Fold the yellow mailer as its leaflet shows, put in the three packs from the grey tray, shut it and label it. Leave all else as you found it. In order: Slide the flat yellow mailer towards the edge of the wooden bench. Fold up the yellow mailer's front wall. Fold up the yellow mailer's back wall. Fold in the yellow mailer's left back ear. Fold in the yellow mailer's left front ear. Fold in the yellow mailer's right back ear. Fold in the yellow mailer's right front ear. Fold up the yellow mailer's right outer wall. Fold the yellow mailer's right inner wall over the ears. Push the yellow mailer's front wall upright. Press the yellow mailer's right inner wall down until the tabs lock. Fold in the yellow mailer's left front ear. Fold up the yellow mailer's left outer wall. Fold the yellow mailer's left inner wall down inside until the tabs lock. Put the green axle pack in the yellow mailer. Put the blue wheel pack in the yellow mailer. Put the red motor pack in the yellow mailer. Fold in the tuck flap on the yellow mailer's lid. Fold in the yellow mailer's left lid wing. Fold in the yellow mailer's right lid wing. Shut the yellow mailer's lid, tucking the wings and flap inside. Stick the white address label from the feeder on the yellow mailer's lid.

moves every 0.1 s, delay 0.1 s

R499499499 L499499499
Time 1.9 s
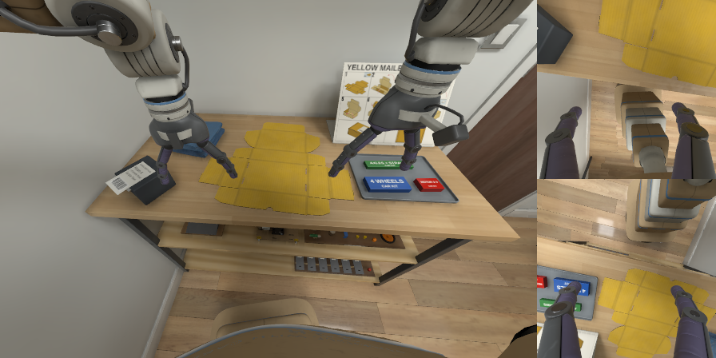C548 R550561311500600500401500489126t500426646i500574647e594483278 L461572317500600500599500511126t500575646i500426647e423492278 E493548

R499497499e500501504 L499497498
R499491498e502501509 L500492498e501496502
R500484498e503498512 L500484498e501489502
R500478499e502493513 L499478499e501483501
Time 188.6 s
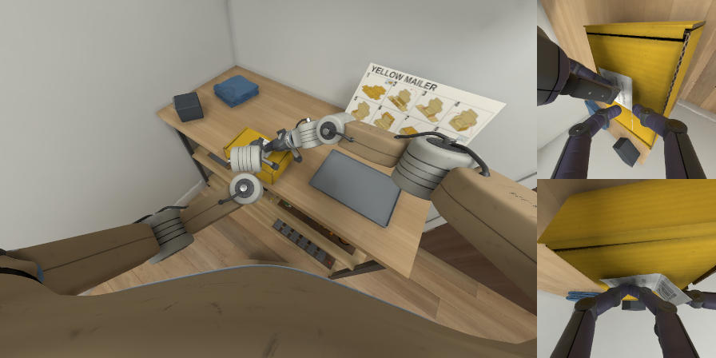C558 R500629370450571550430500429000t500496644i500507646e570563294 L489624359504569572458567439014t500515646i500485646e444597275 E505557

hold
L498499499
L497499498
L497498497
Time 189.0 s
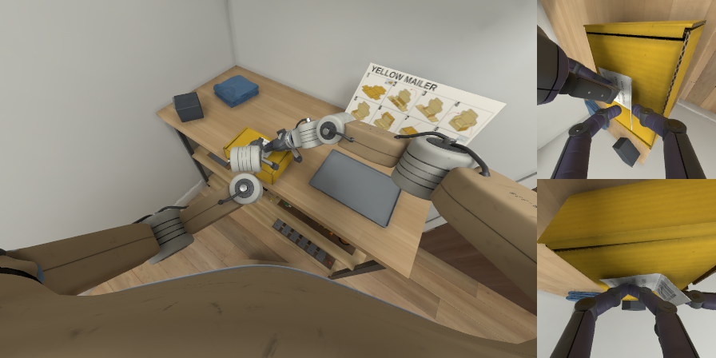C558 R500629370450571550430500429000t500497644i500507646e570563294 L489625359504569572458567439013t500515646i500485646e443598275 E505557

L496498496
L496497495t500500499
L496497494
L496497493
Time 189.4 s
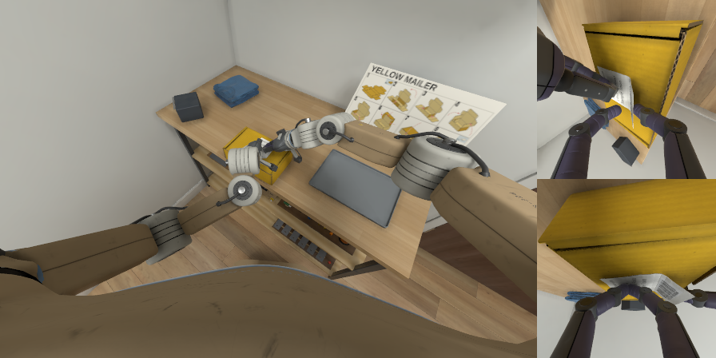C558 R499629369449571549430500428000t500497644i500507646e570563294 L488624357504569572458567439016t500518647i500485646e442598275 E505557

L495497492t500497498
L495496491
L495496490t500496498
L494495489t500496498
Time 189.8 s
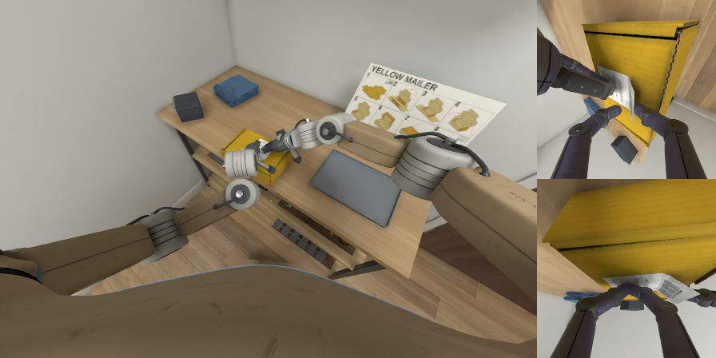C558 R499629369449571549430499428000t500498644i500507646e570563294 L486624355504569573458567439015t500516646i500485646e440598275 E505557

L493496489t500498499e490497507
L491496492t500501500
L478492503t500501501
L464486515t500501501
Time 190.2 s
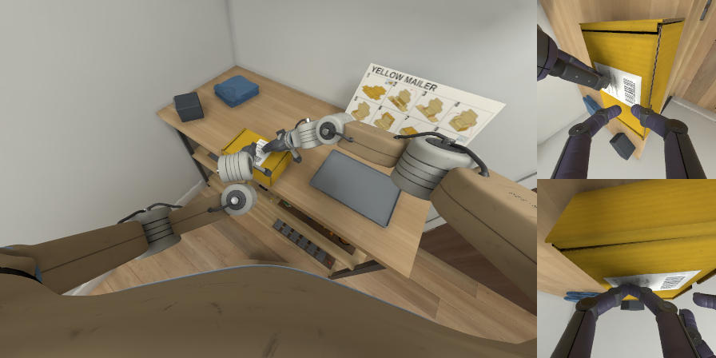C558 R499629369449571549430499428000t500498644i500507646e570563295 L481622353504569573458567439013t500515645i500485646e435598278 E505557

L456483525
L457482528
L457482531
L462484529
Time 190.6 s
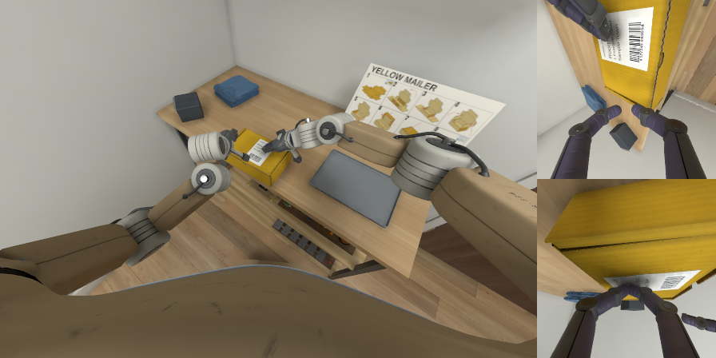C558 R499629369449571549430499428000t500498644i500507646e570563295 L464616365504569572458567439014t500515646i500485646e430600274 E505557

L474490519
hold
L499498501
hold
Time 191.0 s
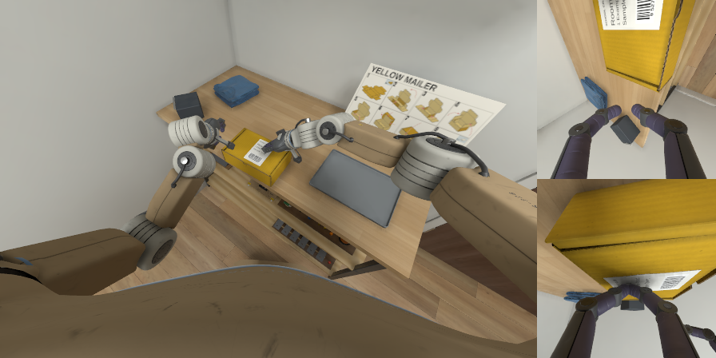C558 R499629369449571549430499428000t500498644i500507646e570563294 L457613370504569572458567439014t500515646i500485646e433600273 E505557

hold
L501498499
hold
R503502498
R503496498
R504492499
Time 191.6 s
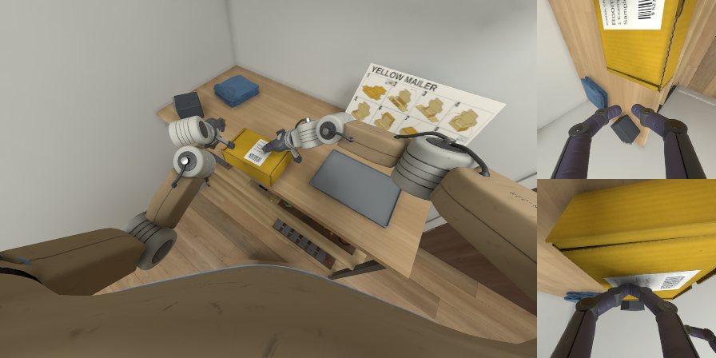C558 R500629369450572549430500428000t500497644i500507646e571563294 L457613370504569572458567439014t500515646i500485646e433600273 E505557

R504488500
R503491501
R503498502t500519489
R503505502
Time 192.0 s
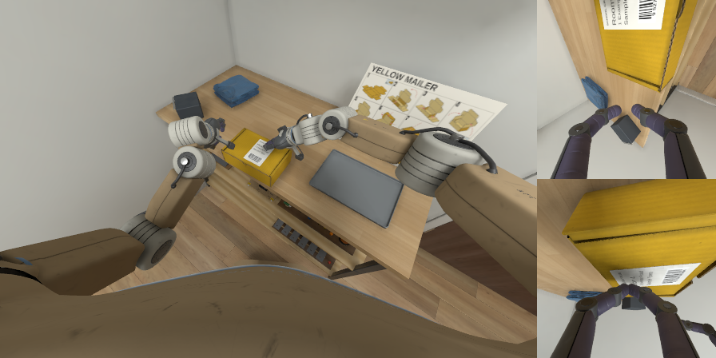C558 R501626370450572549430500429000t500497645i500507646e571561295 L457613369504569572458567439014t500515646i500485646e433600273 E505557

R502509500
R501508498
R500504498t500516491i500473484
R501500497t500518489i500470481
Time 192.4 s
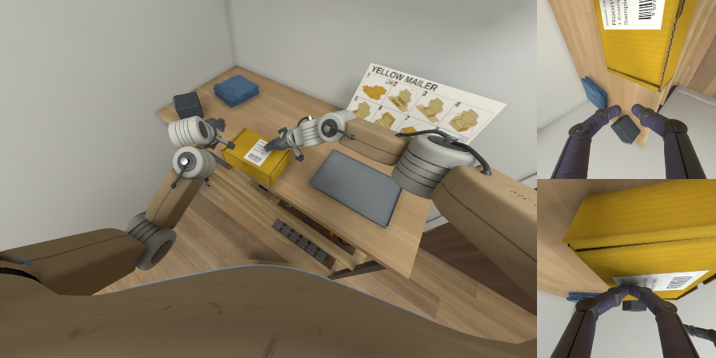C558 R501629370450571549430500429000t500497645i500507646e570562294 L457613369504569572458567439014t500515646i500485646e433600273 E505557

R501494497t500519489i500469481
R497491493
R491490486
R487495479
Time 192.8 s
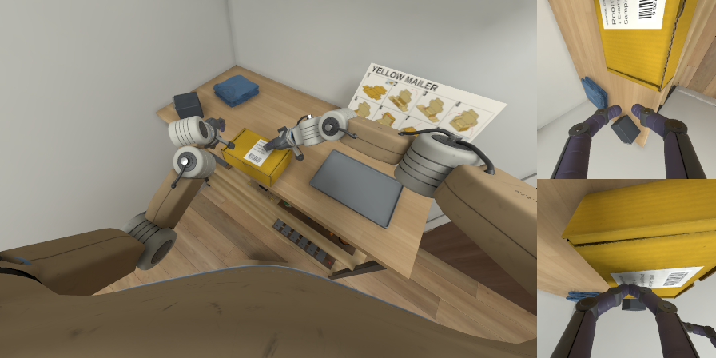C558 R500626368450572549430500429000t500497645i500507646e572562294 L457613369504569572458567439014t500515646i500485646e433600272 E505557

R486501476
R489506481500499500500
R495509490
R499508497
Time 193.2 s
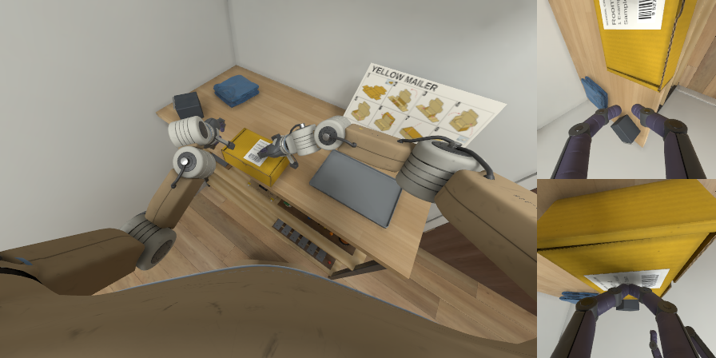C558 R495629361450572548431500428000t500497645i500507646e573565293 L457613369504569572458567439014t500515646i500485646e433600273 E505557

R501504499t500513493i500477488
R501500499t500518489i500470481
R501494499i500469481
R498491495t500519489
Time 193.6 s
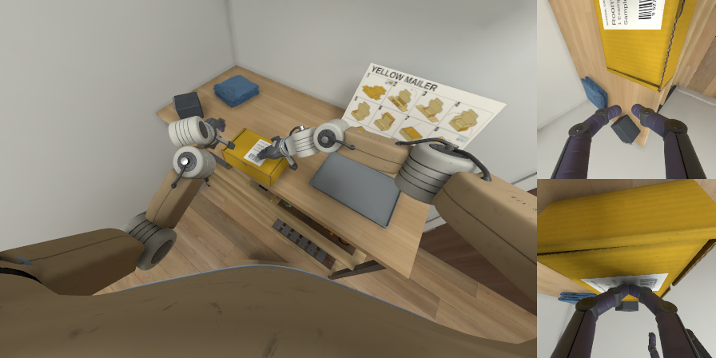C558 R495629361450572548431500428000t500497645i500507646e573565293 L457613370504569572458567439014t500515646i500485646e433600273 E505557

R493489487
R489494481e500500500
R488501479e498503499
R490506484
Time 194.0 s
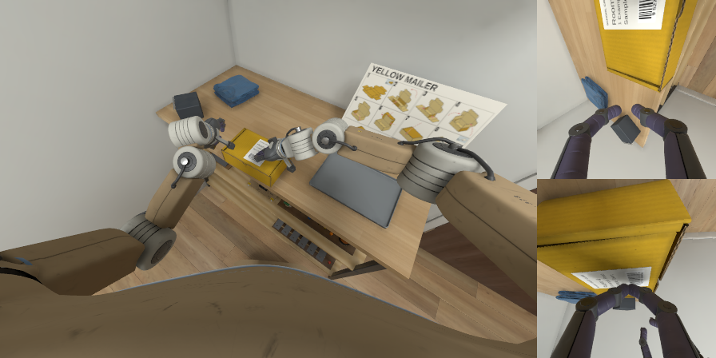C558 R491627355450572548431500428000t500497645i500507646e574565293 L457613369504569572458567439014t500515646i500485646e433600273 E505557

R495510491
R499508497
Rt500513493i500477488
R501500498t500512494i500478489
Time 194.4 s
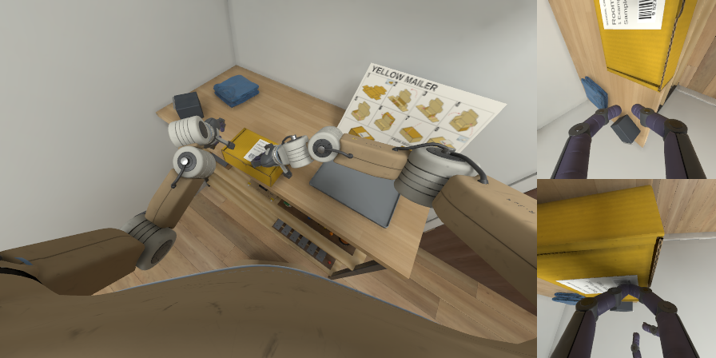C558 R490629354450571549431500428000t500497645i500507646e573567292 L457613370504569572458567439014t500515646i500485646e433600273 E505557

R501494498t500518489i500470481
R501489499t500519489i500469481
R500486499
R501489499
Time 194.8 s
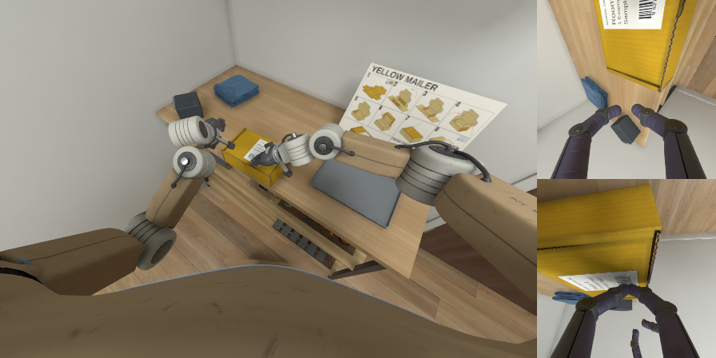C558 R490626353450572548431500428000t500497645i500507646e574566293 L457613369504569572458567439014t500515646i500485646e433600273 E505557

R501493499
hold
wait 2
Rt500513493i500477488
Rt500506497i500487494
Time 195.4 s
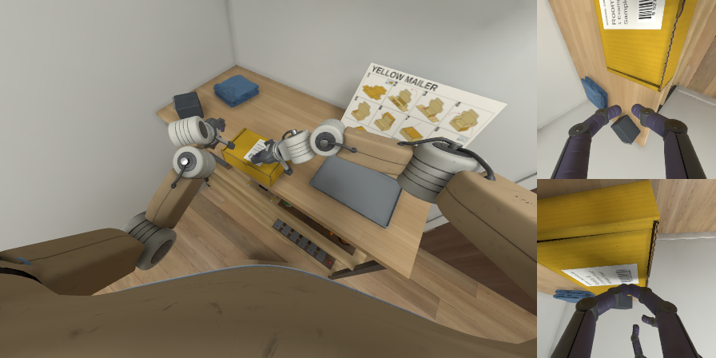C558 R490625353450572548431500428000t500496645i500507646e574565293 L457613369504569572458567439014t500515646i500485646e433600273 E505557

R501498498t500499500i500496499
Ri500496498
R501499498t500500499i500497498
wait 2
R508486494t500501499i500497499 L496494499t500506500i500494500
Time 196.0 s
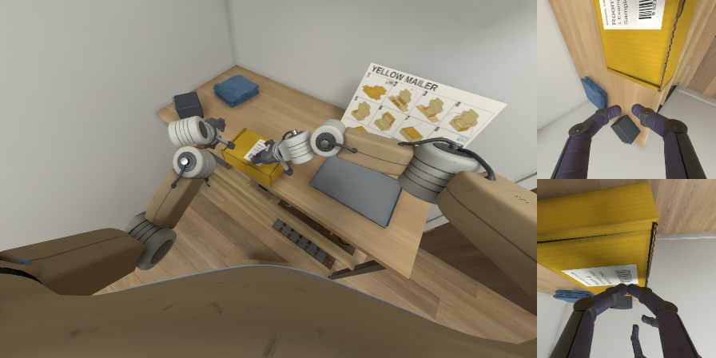C558 R490625353450572548431500428000t500494645i500508646e574565293 L457613369504569572458567439014t500515646i500485646e433600273 E505557

R516475489t500492501i500506501 L492491499t500518500i500482500
R523472485500501500500t500477502i500521502 L491489499t500522500i500478500
R526476483500502500500t500467501i500531501 L491489499
R528479483499503499500t500473500i500527500 L490489500i500490500
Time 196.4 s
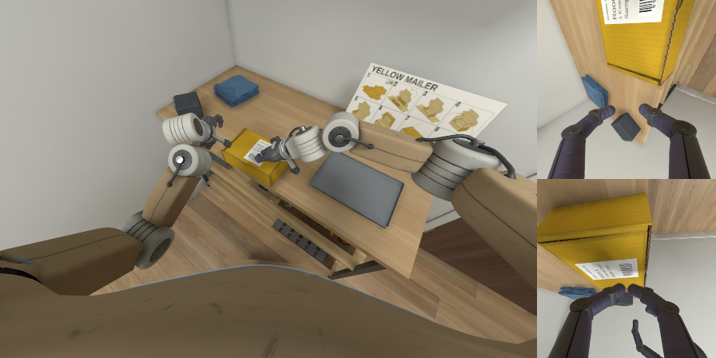C558 R497617349450572549430500429021t500480647i500518648e585562292 L454610370504569572458567439048t500534646i500469646e431600273 E505557

R530482483499503499500t500486499 L490490500
R531484482499503499500i500507499 L490489500
R531485481499502499500 L490489499
R531485481499503499500e526489493 L489489499
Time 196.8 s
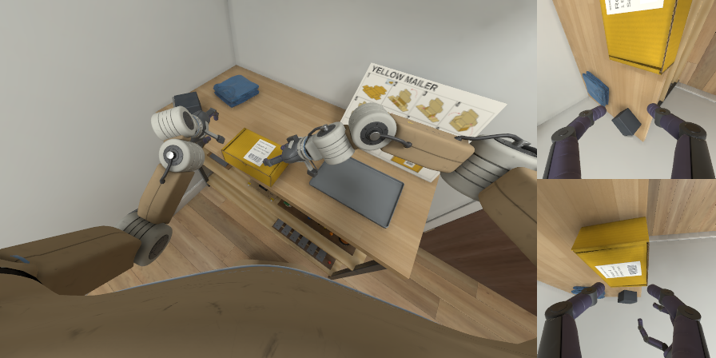C558 R509610342453573550427500432062t500460646i500539647e596559290 L450607370504569572458567439059t500538646i500462646e430599275 E505557

R531485482499503499500i500499500e525486493 L489489499
R531484482499503499500t500501500i500499500 L490489500
R528486483499503499500 L490490500
R518490489 L494493499
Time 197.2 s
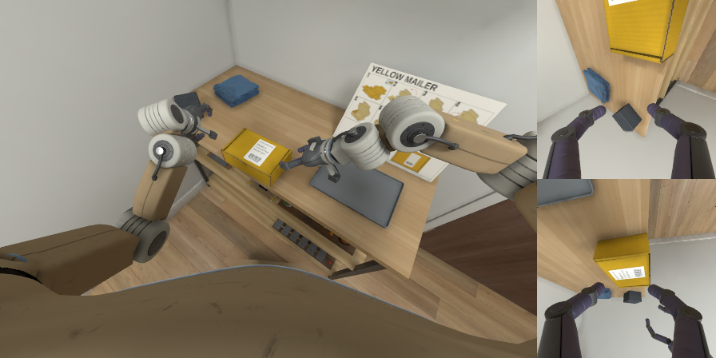C558 R521604335456574552424500435062t500460646i500539647e606554286 L445603370504569572458567439059t500538646i500462646e429599276 E505557

R507496495
hold
hold
hold
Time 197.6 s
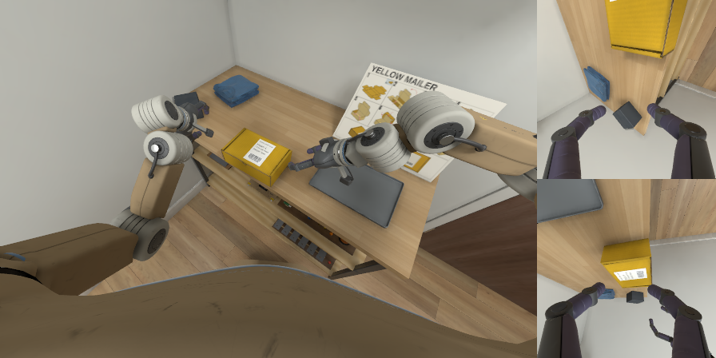C558 R524603333457574552423500436061t500461646i500539647e607554286 L444602370504569572458567439059t500538646i500462646e428599276 E505557

hold
R499498498
hold
R499498499
hold
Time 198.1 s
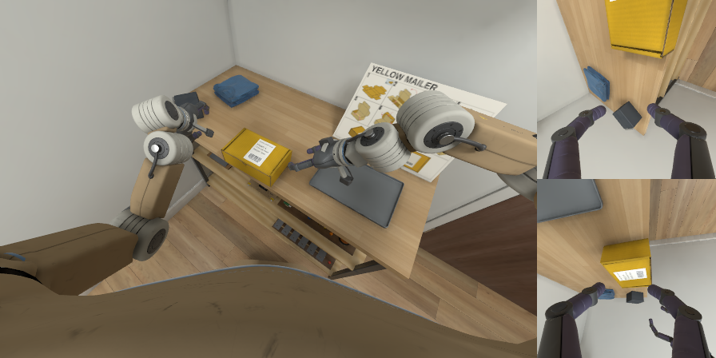C558 R524603333457574552423500436061t500461646i500539647e607554286 L444602370504569572458567439059t500538646i500462646e428599276 E505557

hold
hold
hold
hold
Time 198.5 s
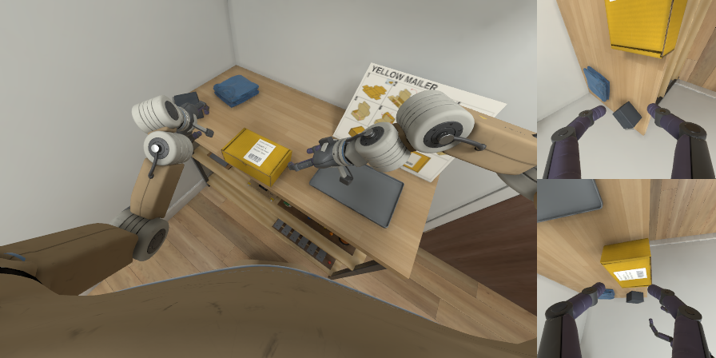C558 R524603333457574552423500436061t500461646i500539647e607553286 L444602370504569572458567439059t500538646i500462646e428599276 E505557

hold
hold
hold
hold
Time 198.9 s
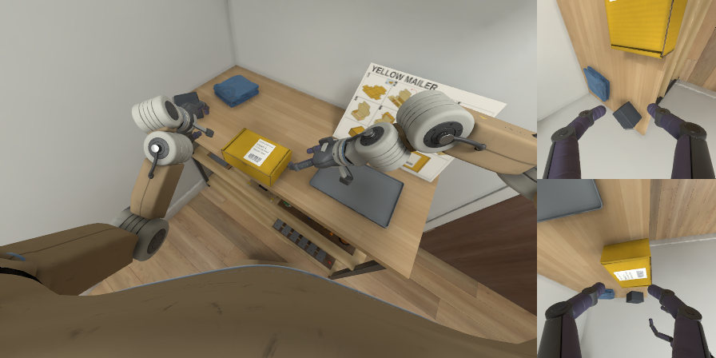C558 R524603333457574552423500436061t500461646i500539647e607553286 L444602370504569572458567439059t500538646i500462646e428599276 E505557

done
